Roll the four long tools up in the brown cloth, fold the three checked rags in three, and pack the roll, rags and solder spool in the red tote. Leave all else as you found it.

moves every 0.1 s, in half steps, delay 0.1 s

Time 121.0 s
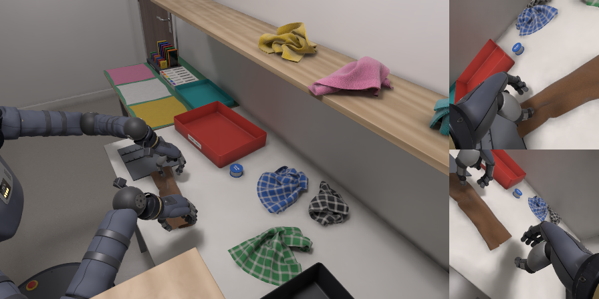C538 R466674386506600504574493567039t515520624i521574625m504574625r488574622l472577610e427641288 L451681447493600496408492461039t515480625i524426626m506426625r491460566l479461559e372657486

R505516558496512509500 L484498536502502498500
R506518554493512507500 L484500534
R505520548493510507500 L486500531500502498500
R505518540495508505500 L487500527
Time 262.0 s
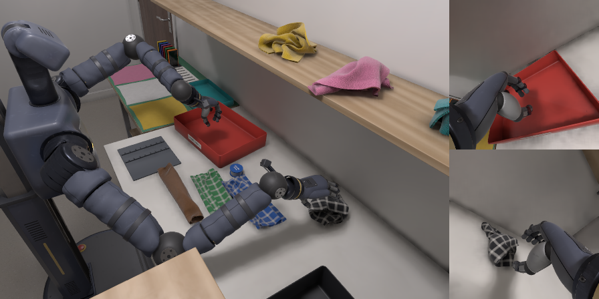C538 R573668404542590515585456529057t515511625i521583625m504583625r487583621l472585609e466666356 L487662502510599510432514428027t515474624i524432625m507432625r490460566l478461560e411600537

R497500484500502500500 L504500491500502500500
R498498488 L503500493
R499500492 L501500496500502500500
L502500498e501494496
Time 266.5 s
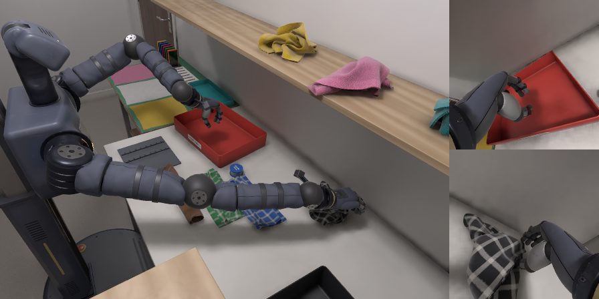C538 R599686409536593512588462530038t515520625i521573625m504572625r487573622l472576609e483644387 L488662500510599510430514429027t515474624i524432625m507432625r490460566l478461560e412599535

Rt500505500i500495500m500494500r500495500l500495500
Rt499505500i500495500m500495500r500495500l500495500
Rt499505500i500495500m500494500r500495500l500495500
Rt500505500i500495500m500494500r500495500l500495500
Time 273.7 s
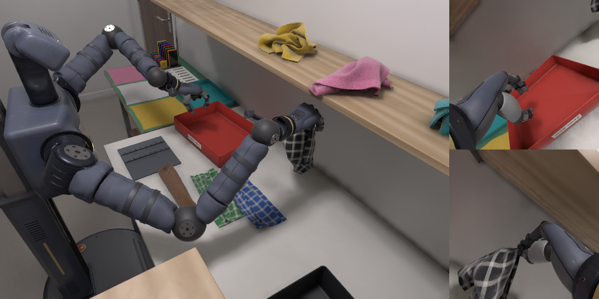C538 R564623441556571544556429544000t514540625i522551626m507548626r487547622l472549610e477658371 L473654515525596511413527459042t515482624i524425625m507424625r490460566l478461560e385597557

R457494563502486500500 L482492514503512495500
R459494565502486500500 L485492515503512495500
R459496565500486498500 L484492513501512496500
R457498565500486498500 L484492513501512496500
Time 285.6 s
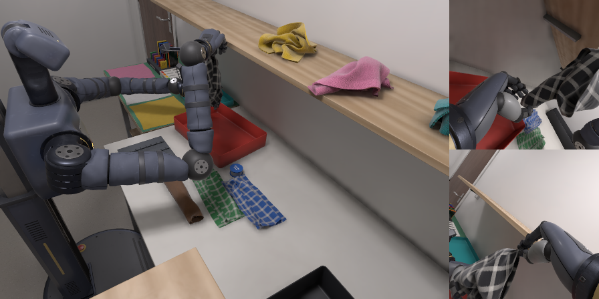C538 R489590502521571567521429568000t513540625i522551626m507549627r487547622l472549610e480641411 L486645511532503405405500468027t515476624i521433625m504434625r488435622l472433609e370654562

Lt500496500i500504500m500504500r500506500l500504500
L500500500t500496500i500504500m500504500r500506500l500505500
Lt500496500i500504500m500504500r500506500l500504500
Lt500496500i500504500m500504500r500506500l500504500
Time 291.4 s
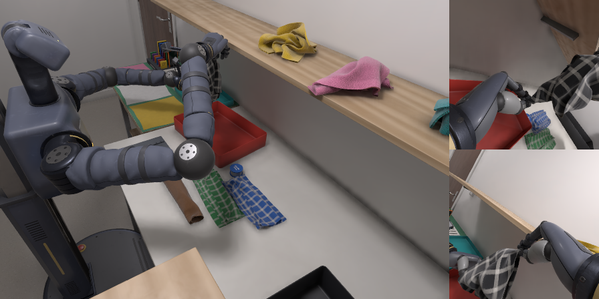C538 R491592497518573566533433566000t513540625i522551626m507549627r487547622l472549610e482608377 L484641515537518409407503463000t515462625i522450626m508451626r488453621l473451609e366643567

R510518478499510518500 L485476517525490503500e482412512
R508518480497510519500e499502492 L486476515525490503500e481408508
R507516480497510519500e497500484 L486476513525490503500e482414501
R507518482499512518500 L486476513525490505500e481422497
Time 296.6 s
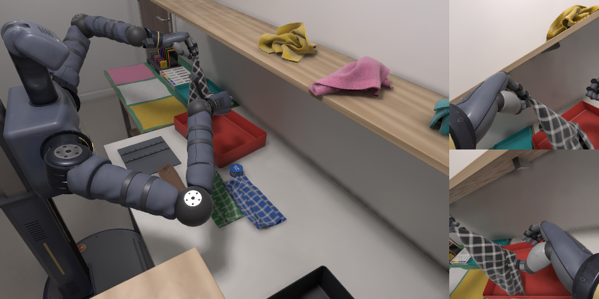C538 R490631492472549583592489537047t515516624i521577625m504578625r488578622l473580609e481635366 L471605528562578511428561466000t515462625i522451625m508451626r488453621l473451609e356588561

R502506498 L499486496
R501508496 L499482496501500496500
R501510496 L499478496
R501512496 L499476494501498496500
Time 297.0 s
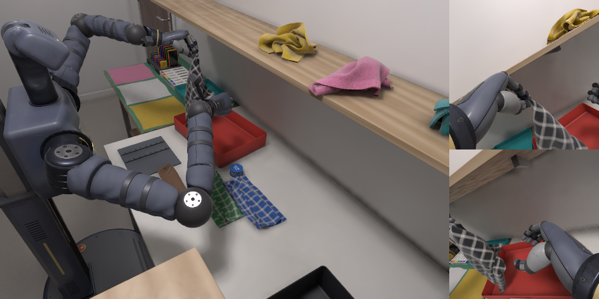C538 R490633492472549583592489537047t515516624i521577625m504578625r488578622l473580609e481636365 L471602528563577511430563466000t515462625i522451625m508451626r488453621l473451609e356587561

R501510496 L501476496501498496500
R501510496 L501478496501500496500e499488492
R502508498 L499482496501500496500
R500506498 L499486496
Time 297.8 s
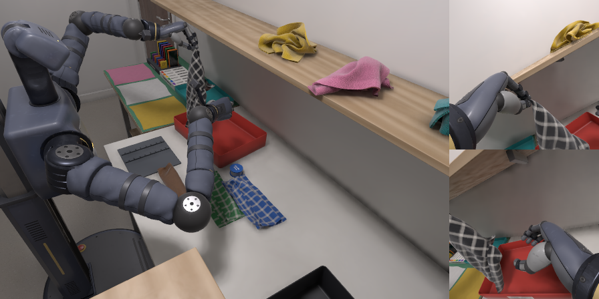C538 R491636491472549583592489537047t515516624i521577625m504578625r488578622l473580609e480638364 L471594526567574513433566467000t515462625i522451625m508451626r488453621l473451609e356584559

hold
hold
hold
hold
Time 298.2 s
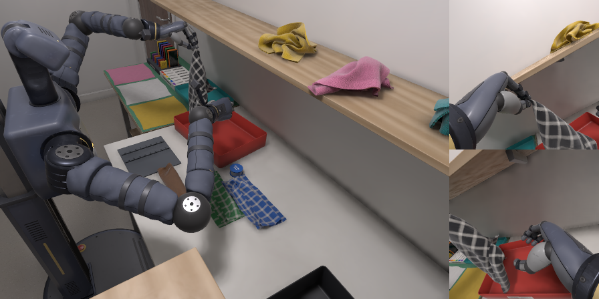C538 R491636491472549583592489537047t515516624i521577625m504578625r488578622l473580609e480638364 L471594526567574513433566467000t515462625i522451625m508451626r488453621l473451609e356584559

hold
hold
hold
hold
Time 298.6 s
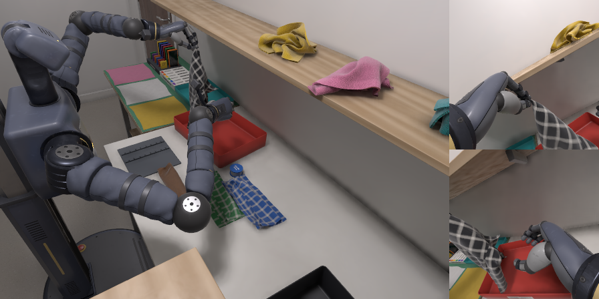C538 R491636491472549583592489537047t515516624i521577625m504578625r488578622l473580609e480638364 L471594526567574513433566467000t515462625i522451625m508451626r488453621l473451609e356584559

hold
hold
hold
hold
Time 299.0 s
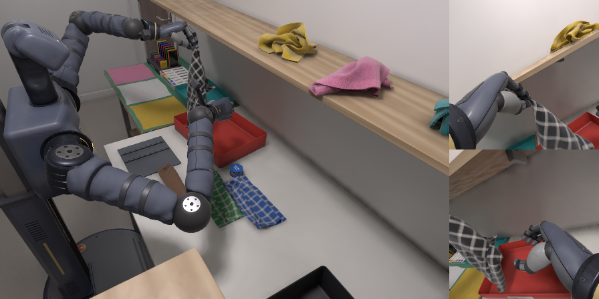C538 R491636491472549583592489537047t515516624i521577625m504578625r488578622l473580609e480638364 L471594526567574513433566467000t515462625i522451625m508451626r488453621l473451609e356584559

hold
hold
hold
hold
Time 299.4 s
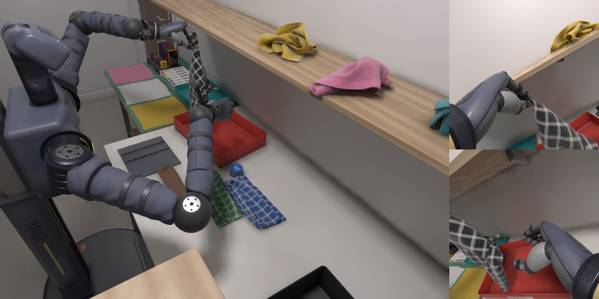C538 R491636491472549583592489537047t515516624i521577625m504578625r488578622l473580609e480638364 L471594526567574513433566467000t515462625i522451625m508451626r488453621l473451609e356584559

hold
hold
hold
hold
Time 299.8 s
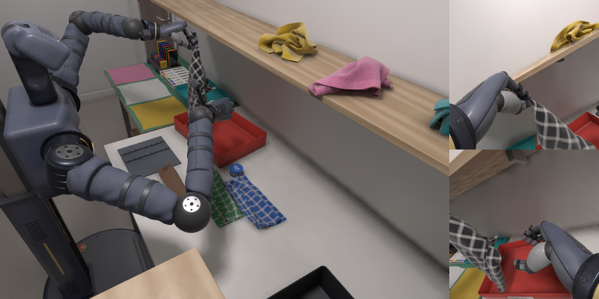C538 R491636491472549583592489537047t515516624i521577625m504578625r488578622l473580609e480638364 L471594526567574513433566467000t515462625i522451625m508451626r488453621l473451609e356584559

hold
hold
hold
hold
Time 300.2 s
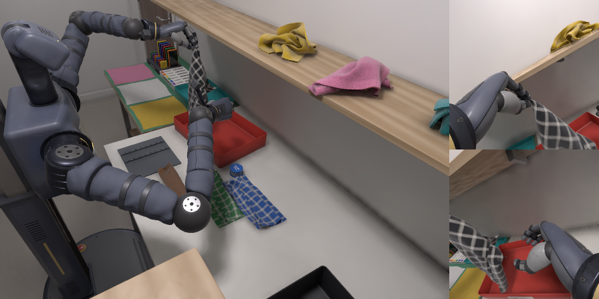C538 R491636491472549583592489537047t515516624i521577625m504578625r488578622l473580609e480638364 L471594526567574513433566467000t515462625i522451625m508451626r488453621l473451609e356584559

hold
hold
hold
hold
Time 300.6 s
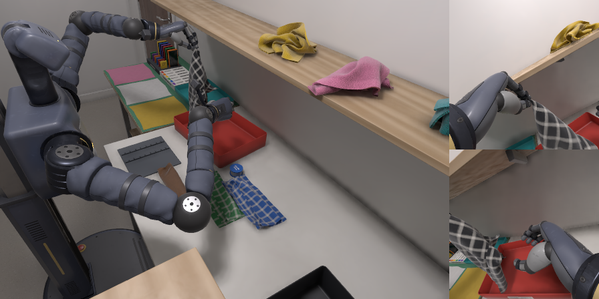C538 R491636491472549583592489537047t515516624i521577625m504578625r488578622l473580609e480638364 L471594526567574513433566467000t515462625i522451625m508451626r488453621l473451609e356584559

hold
hold
hold
hold
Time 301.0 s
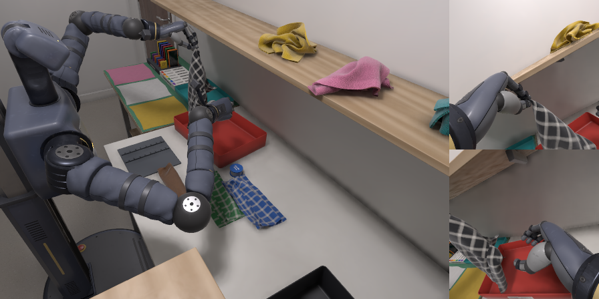C538 R491636491472549583592489537047t515516624i521577625m504578625r488578622l473580609e480638364 L471594526567574513433566467000t515462625i522451625m508451626r488453621l473451609e356584559

hold
L498498498500504500500
L494496499500508502500
L492492501501514504500
L490490502501518504500
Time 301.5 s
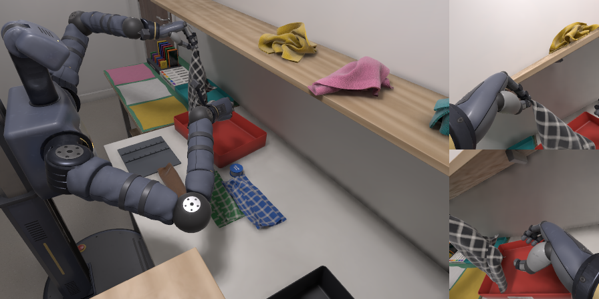C538 R491636491472549583592489537047t515516624i521577625m504578625r488578622l473580609e480638364 L470594526566574511431566469000t515462625i522451625m508451626r488453621l473451609e355585559

L490490502501522504500
L488490500501524504500
L488490500501526504500
L490490502501526506500
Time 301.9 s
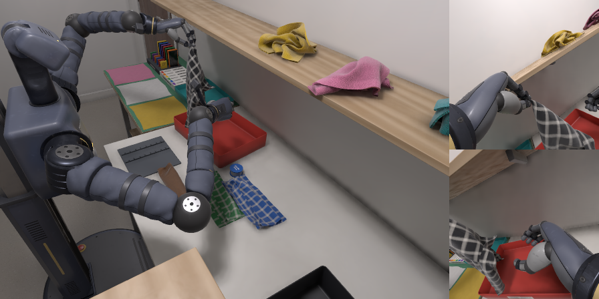C538 R491636491472549583592489537047t515516624i521577625m504578625r488578622l473580609e480638364 L468592526565576501425564481000t515462625i522451625m508451626r488453621l473451609e350588561

L490490502501524506500e484506503
L490490502503524504500e488506502
L490490502503524504500
L492492501501524506500
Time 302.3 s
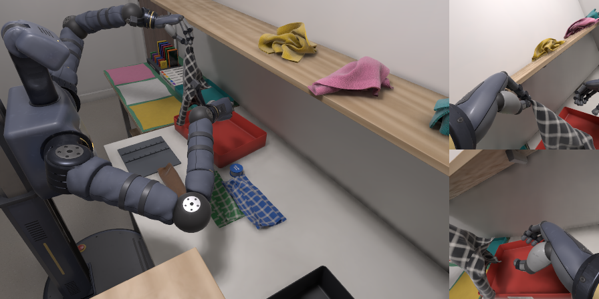C538 R491636491472549583592489537047t515516624i521577625m504578625r488578622l473580609e480638364 L466590526561579490421561497000t515462625i522451625m508451626r488453621l473451609e346590562

L494494503501526506500
L494494503501526506500
L494494503501526506500
L494494501501526504500
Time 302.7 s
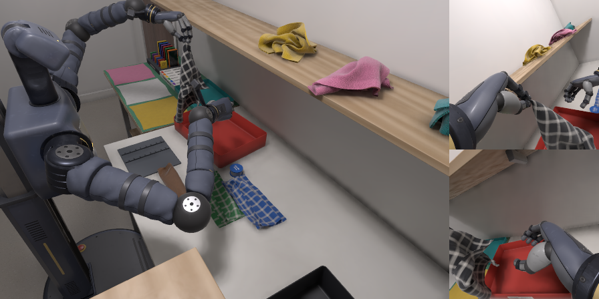C538 R491636491472549583592489537047t515516624i521577625m504578625r488578622l473580609e480638364 L464588526555581479419558512000t514462625i522451625m508451626r488453621l473451609e348593564

L494494501503524504500
L496494503503524504500
L496494503505526503500
L496496503505526503500
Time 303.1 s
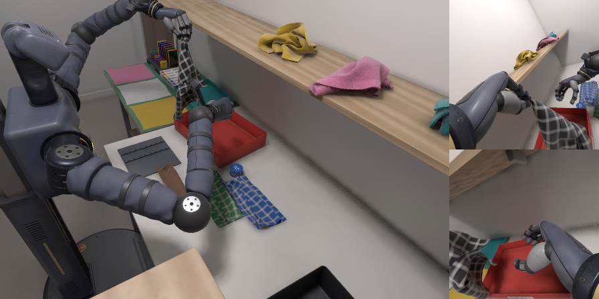C538 R491636491472549583592489537047t515516624i521577625m504578625r488578622l473580609e480638364 L463587526547583471421555528000t514462625i522451625m508450626r488453621l473451609e353597565

L496496503505524503500e524500498
L496496503505524503500
L498494500505524503500
L498496502503524504500
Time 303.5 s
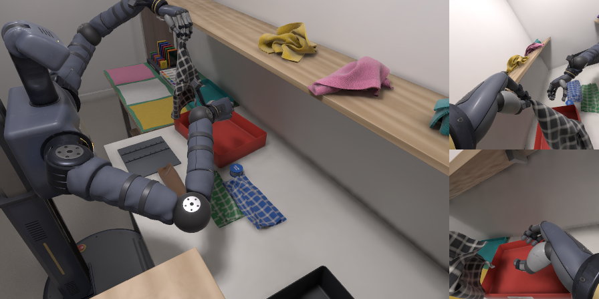C538 R491637491472549583592489537047t515516624i521577625m504578625r488578622l473580609e480638364 L461586527539585465427552545000t514462625i522451625m508450626r488453621l473451609e359597565

L498496502503524504500
L498498502505524503500
L498496502505524503500e541504492
L498498502505524503500
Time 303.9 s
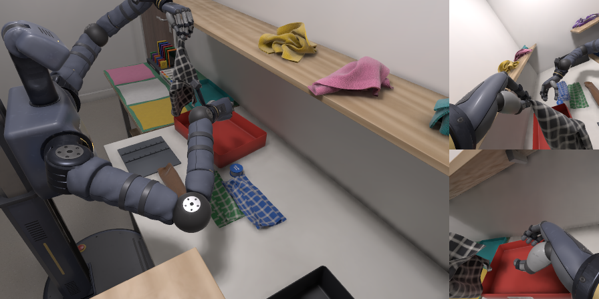C538 R491636491472549583592489537047t515516624i521577625m504578625r488578622l473580609e480638364 L461585527530587461436549559000t514462625i522451625m508450626r488453621l473451609e366597563

L500498502505520503500e545512492
L500498502502518502500
L501500504502516502500
L498498502502514502500
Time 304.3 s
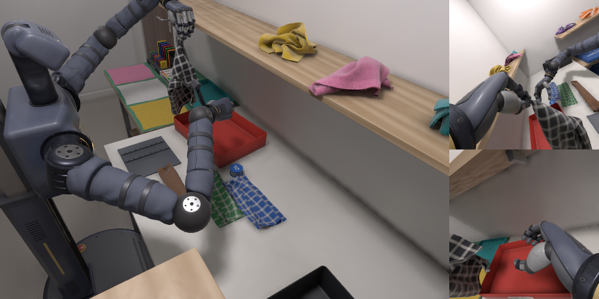C538 R491636491472549583592489537047t515516624i521577625m504578625r488578622l473580609e480638364 L460585528522589459446546570000t514462625i522451625m508450626r488453621l473451609e375599562

L498498500502512502500
L500498500502510502500e525504491
L500500500502506502500
L500502502500504502500
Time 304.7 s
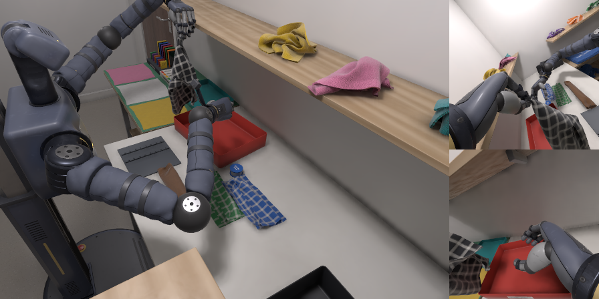C538 R491636491472549583592489537047t515516624i521577625m504578625r488578622l473580609e480638364 L460585528517590459452544576000t514462625i522451625m508450626r488453621l473451609e381599559

L500500500
hold
hold
hold
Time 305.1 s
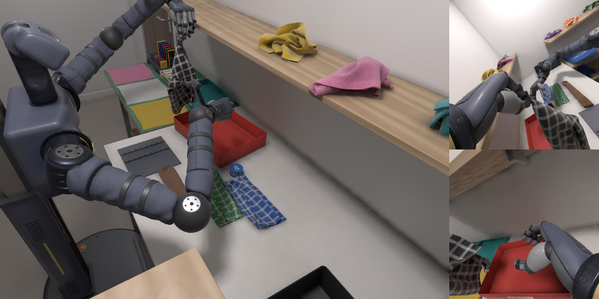C538 R491636491472549583592489537047t515516624i521577625m504578625r488578622l473580609e480638364 L460585528516590459453543577000t514462625i522451625m508450626r488453621l473451609e382599559

hold
hold
hold
hold
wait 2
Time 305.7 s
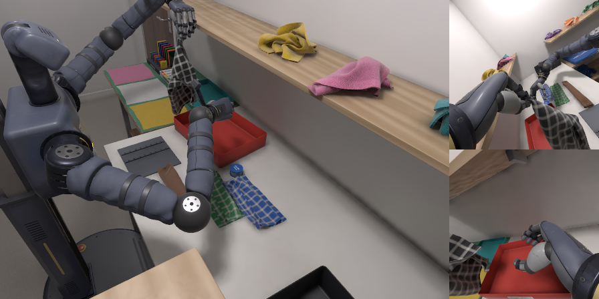C538 R491636491472549583592489537047t515516624i521577625m504578625r488578622l473580609e480638364 L460585528516590459453543577000t514462625i522451625m508450626r488453621l473451609e382599559

hold
hold
hold
R497498505496498503500t500494500i500506500m500506500r500506500l500506500
R494496509493494503500
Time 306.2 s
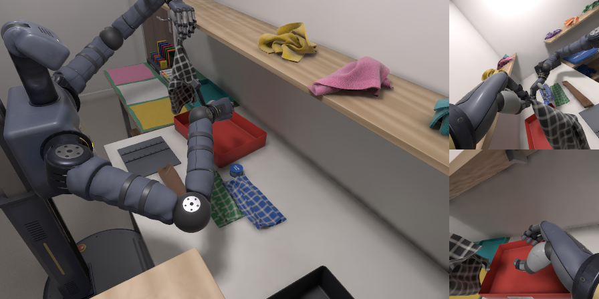C538 R491636491472549582592490538047t515516624i521578625m504578625r488578622l473580609e480638364 L460585528516590459453543577000t514462625i522451625m508450626r488453621l473451609e382599559

R488492512489490506500t500495500l500504500
R485490517485488507500m500501500l500501500
R486488521481486508500
R484488521479484510500
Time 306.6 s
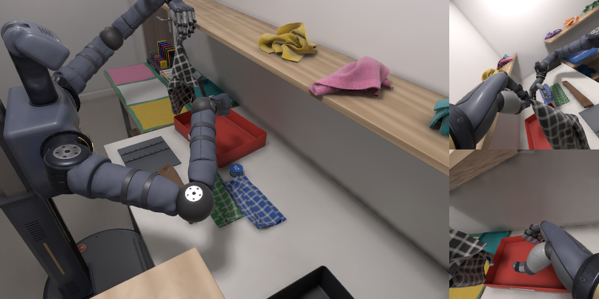C538 R488635494463555575589498545058t515510624i521583625m504584625r488584622l472586609e482633368 L460585528516590459453543577000t514462625i522451625m508450626r488453621l473451609e382599559

R482488522479484510500
R482488524479484508500
R482488524479484508500
R482490524479484510500
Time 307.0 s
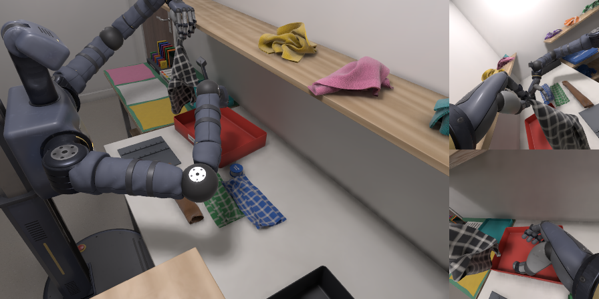C538 R484633498451563560583513555059t515510624i521583625m504583625r488584622l472586609e484626377 L460585528516590459453543577000t514462625i522451625m508450626r488453621l473451609e382599559

R482488524479484510500
R482488522481486508500e500466553
R484490521481486508500
R485490519483486507500
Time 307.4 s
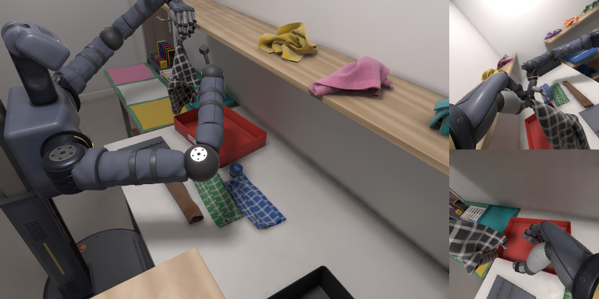C538 R479631503440567543574527561059t515510624i521583625m504583625r488584622l472586609e485620389 L460585528516590459453543577000t514462625i522451625m508450626r488453621l473451609e382599559

R487492517485488507500
R488494514487490505500
R492496512491494504500
R493498507494496503500
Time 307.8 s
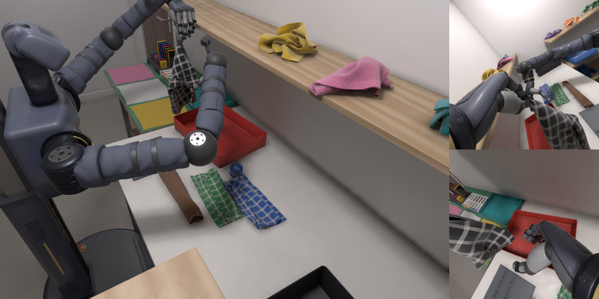C538 R476629506433568530567538564059t515510624i521583625m504583625r488584622l472586609e484616399 L460585528516590459453543577000t514462625i522451625m508450626r488453621l473451609e382599559

R496498503
hold
R500500500500500500500
R500500500
hold
R499500504
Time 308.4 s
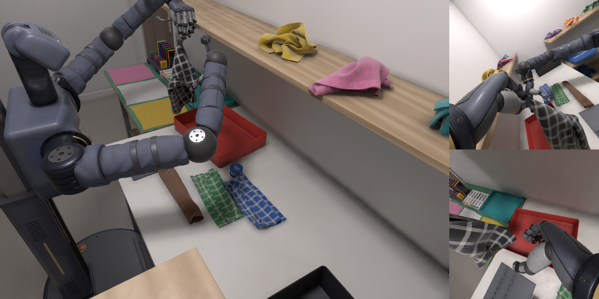C538 R476629506432568528566539564059t515510624i521583625m504583625r488584622l472586609e483616401 L460585528516590459453543577000t514462625i522451625m508450626r488453621l473451609e382599559

R496500509
R492500514
R491500518
R488500523
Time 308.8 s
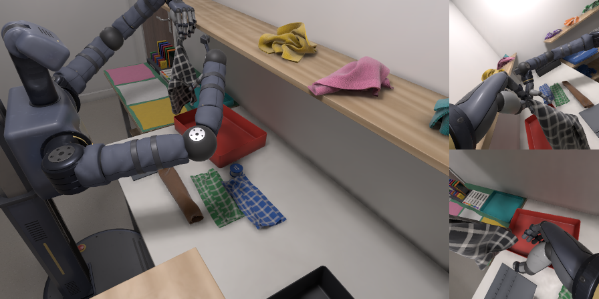C538 R475629508432568528566539564059t515510624i521583625m504583625r488584622l472586609e483615403 L460585528516590459453543577000t514462625i522451625m508450626r488453621l473451609e382599559

R488500525
R490500522
R488500521
R491498518
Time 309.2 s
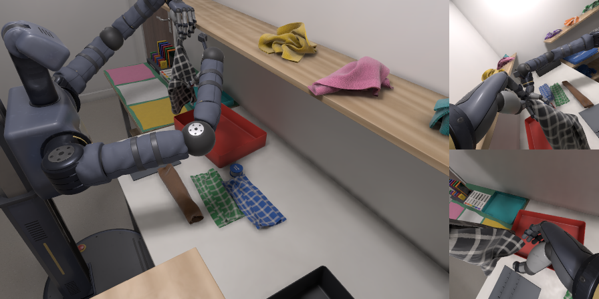C538 R472629513432568528566540564059t515510624i521583625m504583625r488584622l472586609e482615408 L460585528516590459453543577000t514462625i522451625m508450626r488453621l473451609e382599559

R493498516
R494500511
R495500507
hold
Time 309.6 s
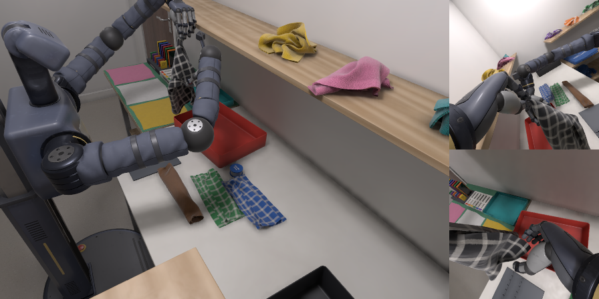C538 R471629517432568528566539564059t515510624i521583625m504583625r488584622l472586609e481615411 L460585528516590459453543577000t514462625i522451625m508450626r488453621l473451609e382599559

hold
R500500500
hold
Rt500505500i500495500m500496500r500496500l500496500
Rm500495500r500495500l500495500
Rt500505500i500495500m500495500r500495500l500495500
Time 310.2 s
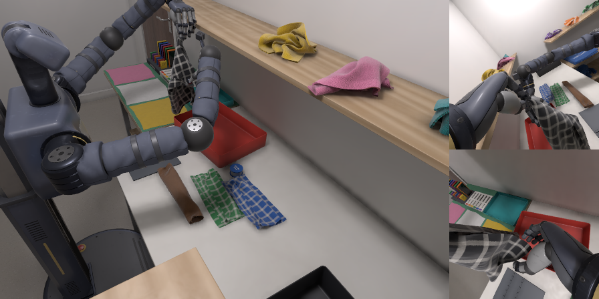C538 R471629517432568528566539564055t515512624i521581625m504581625r488582622l472584609e481615412 L460585528516590459453543577000t514462625i522451625m508450626r488453621l473451609e382599559

Rt500504500i500495500m500495500r500495500l500496500
Rt500504500i500495500m500495500r500495500l500495500
Rt500504500m500495500r500495500l500495500
Rt500504500i500496500m500495500r500495500l500495500
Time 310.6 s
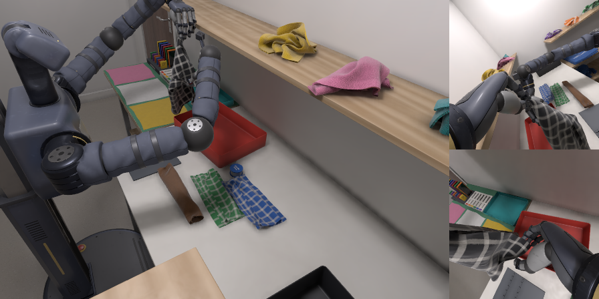C538 R470629517432568528566539564043t515517624i521575625m504575625r488576622l472577609e481615412 L460585528516590459453543577000t514462625i522451625m508450626r488453621l473451609e382599559

Rt500504500i500496500m500495500r500495500l500495500
Rt500504500i500496500m500495500r500495500l500495500
Rt500504500i500496500m500495500r500495500l500495500
Rt500504500i500496500m500495500r500495500l500495500
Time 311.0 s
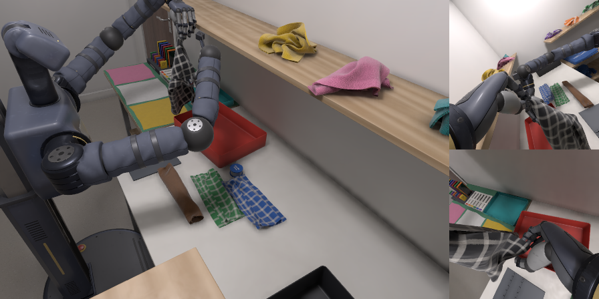C538 R470629517432568528566539564033t515521624i521570625m504569625r488570622l472571609e481615412 L460585528516590459453543577000t514462625i522451625m508450626r488453621l473451609e382599559

Rt500505500i500496500m500495500r500495500l500495500
Rt500505500i500496500m500494500r500495500l500495500
Rt500505500i500496500m500494500r500495500l500495500
Rt499505500i500496500m500494500r500495500l500494500
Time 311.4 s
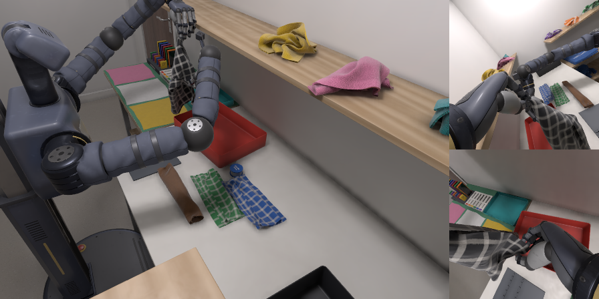C538 R471629517432568528566539564022t516527625i521565625m504562626r488564622l472565609e481615412 L460585528516590459453543577000t514462625i522451625m508450626r488453621l473451609e382599559

Rt499505500i500496500m500494500r500495500l500494500
Rt500505500i500496500m500494500r500495500l501494500
Rt500505500i500496500m500494500r500495500l501494500
Rt500505500i500496500m500494500r500495500l500494500
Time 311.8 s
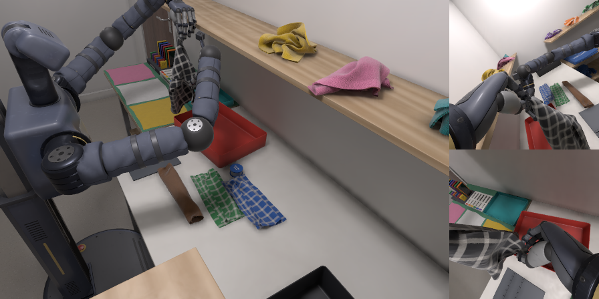C538 R471629517432568528566539564010t515533625i521561625m504555626r488558622l472558609e481615412 L460585528516590459453543577000t514462625i522451625m508450626r488453621l473451609e382599559

Rt500505500i500496500m500494500r500495500l500495500
Rt500505500i500496500m500494499r500495500l500494500
Rt500505500i500495500r500495500
Rt500506500i500495500r500495500
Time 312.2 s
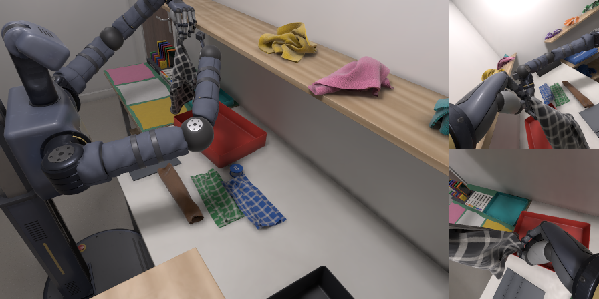C538 R471629517432568528566539564000t515538625i521556625m504548626r488552622l472551610e481615412 L460585528516590459453543577000t514462625i522451625m508450626r488453621l473451609e382599559

Rt500507500i500495500r500496500
Rt500508499i500494499
Rt500503498i500493498
Rt500511497m501497499
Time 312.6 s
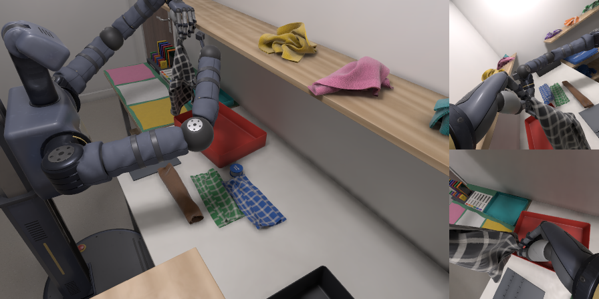C538 R471629517432568528566539564000t516539626i521554626m503548626r488547622l472549609e481615412 L460585528516590459453543577000t514462625i522451625m508450626r488453621l473451609e382599559

Rt502525490i499487495m501493497
Rt503537483i498482492m501490495
Rt504540479i497479490m501490494
hold
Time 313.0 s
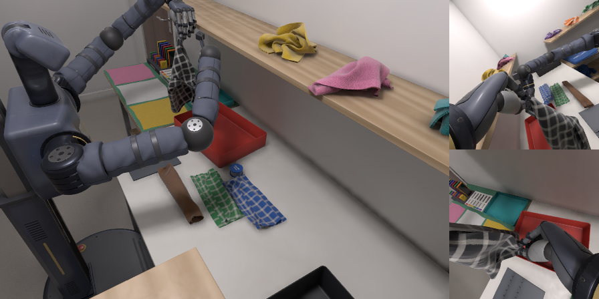C538 R471629517432568528566539564000t515543625i521554627m503544624r488547622l472549609e481615412 L460585528516590459453543577000t514462625i522451625m508450626r488453621l473451609e382599559

Rt505536481
hold
hold
hold
